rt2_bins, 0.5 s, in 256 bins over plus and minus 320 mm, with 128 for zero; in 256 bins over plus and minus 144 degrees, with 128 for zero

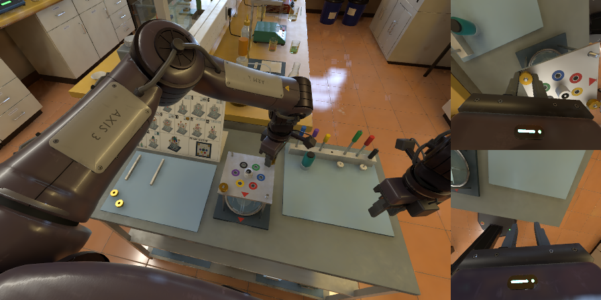R 431 -280 271, 0 0 -100, 36 -93 0, 34. L 565 -3 192, 0 0 -100, -93 37 0, 27. Base. Camera 131 20 750, 60 19 -78, 29 -96 0

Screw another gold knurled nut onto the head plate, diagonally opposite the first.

0 128 128 128 128 128 128 175 128 128 128 128 128 91 254 128 128 128
